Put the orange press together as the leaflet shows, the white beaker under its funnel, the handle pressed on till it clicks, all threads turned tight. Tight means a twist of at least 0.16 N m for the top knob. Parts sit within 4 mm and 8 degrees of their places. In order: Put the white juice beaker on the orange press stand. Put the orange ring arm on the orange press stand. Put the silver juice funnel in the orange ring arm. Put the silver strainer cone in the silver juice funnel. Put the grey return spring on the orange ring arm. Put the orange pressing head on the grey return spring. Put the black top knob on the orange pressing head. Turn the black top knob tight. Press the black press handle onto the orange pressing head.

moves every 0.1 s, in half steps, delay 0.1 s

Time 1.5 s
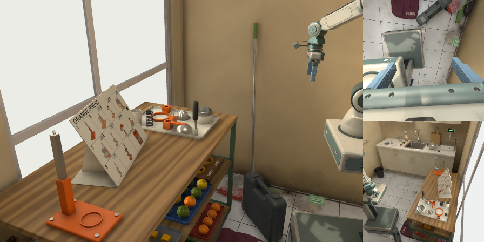C524 R661619638501600500520500598110e703526569

hold
B499500503
B497500512
B493500526
B489500540
R500500498 B486499551
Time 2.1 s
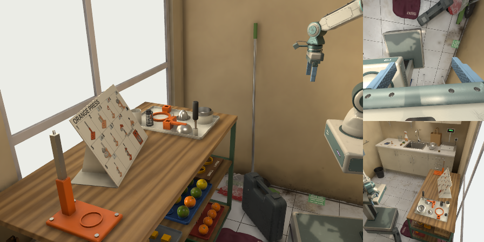C524 R659619634501600500514500599110e705526568

B484499559
R498500500 B482499566
B480499572
B479498577
B479498580
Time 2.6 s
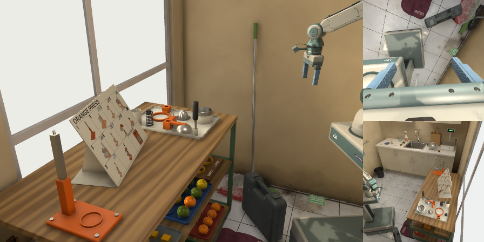C524 R653619619501600500489500599110e714526566

B479498579
R500500500 B479498576
B480498571
B482499565
B484499556
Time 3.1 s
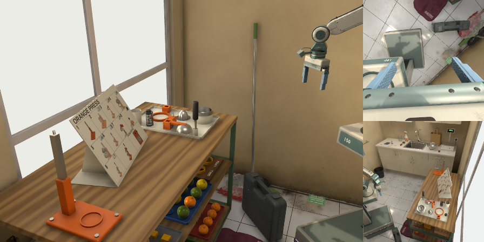C524 R651619600501600501462500593110e724526567

B487499547
B490499537
R500500502 B493499524
B497500511
B503500504
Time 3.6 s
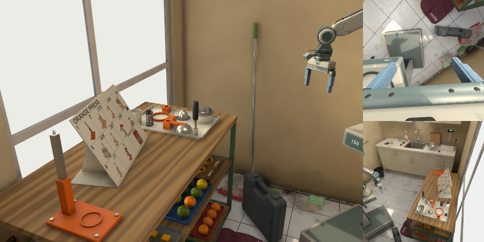C524 R652619593500600501451500587110e729526568

B511500505
B521500511
B532500519
B541501525
B549501529
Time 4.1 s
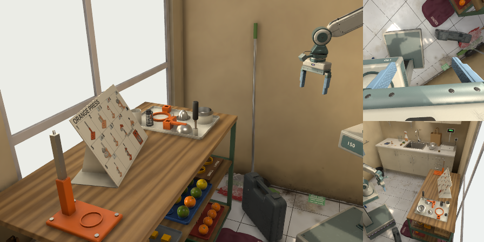C524 R642619586500600500449500586110e721526564

B556501531
B561502533
B565502536
B568503536
B570503536
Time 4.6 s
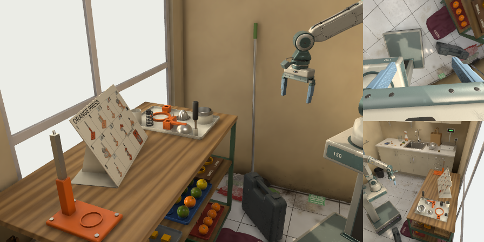C524 R611619555500600501438500579110e690526542

B570503536
B568502533
B564502532
B558502531
B552502528
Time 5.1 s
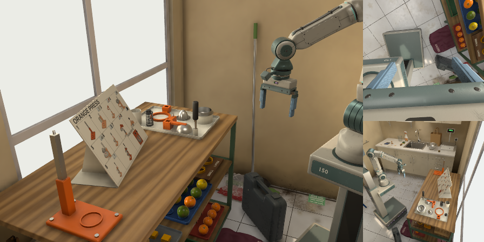C524 R583619520500600501428500570110e664526518

B545502521
B536501516
B527501511
B517501507
hold
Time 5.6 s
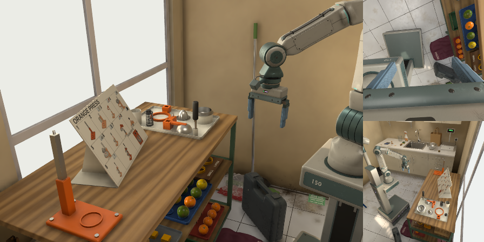C524 R572619501500600501424500565110e652526505

B502501496
B504501489
B510500480
B515500470
R500500502 B518500461
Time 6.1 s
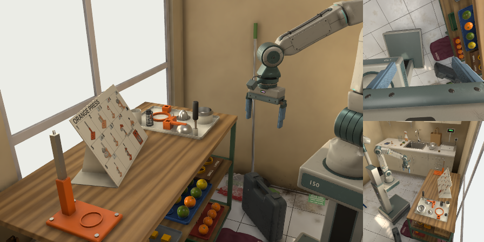C524 R569619503500600501428500569110e649526502

B522500454
B525499447
B528499439
B531498432
B534498427
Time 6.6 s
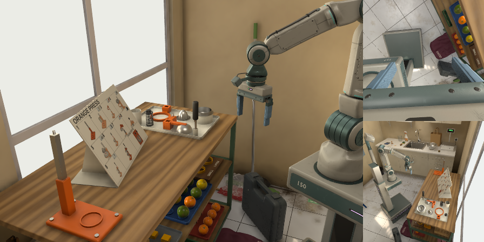C524 R560619511500600501442500581110e639526495

B536497422
B538497419
R500500502 B540497416
B541496415
B541496412
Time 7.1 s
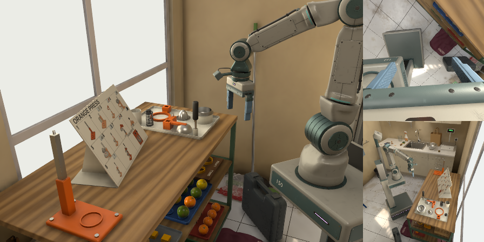C524 R550619525501600501468500595110e621526487

B542496412
B542496415
B541496416
B540496418
B539496422
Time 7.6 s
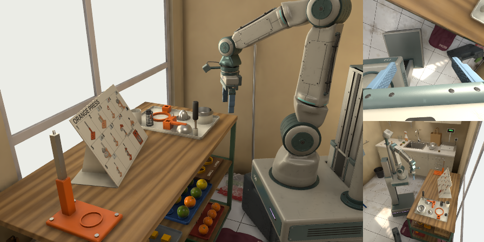C524 R545619542501600500496500600110e604526485

B538496427
B535497431
B533497437
B530497442
B527498447
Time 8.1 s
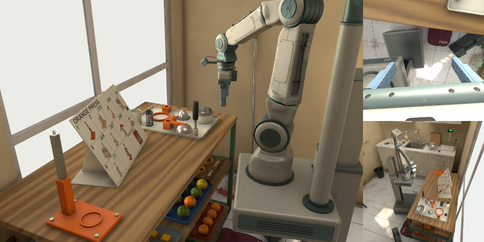C524 R544619559501600500523500597110e585526488

B523498455
B519498462
B516498468
B512498475
R498500500 B508499483
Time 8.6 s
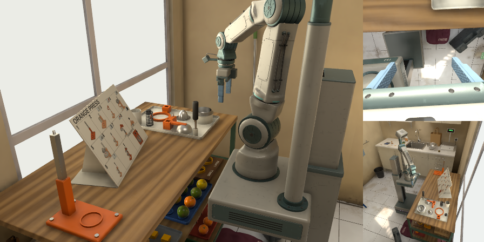C524 R545619569501600500538500592110e573526493

R498500498 B504499491
hold
hold
R500496500 B500500500
R495480503
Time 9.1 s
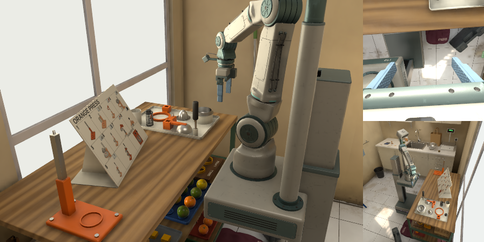C524 R545619569501600500539500592110e573526494

R488464508
R464458523502500502500
R438464539501502504500
R416480555501502506500
R404498562502502509500
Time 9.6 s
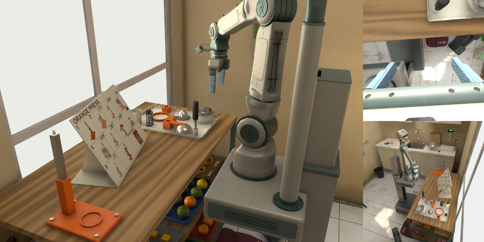C524 R533610577498600501540500592110e565525499

R401510564506504510500
R401516564508504512472
R401518564507504514500
R403522564505506513500
R403524564505506513500
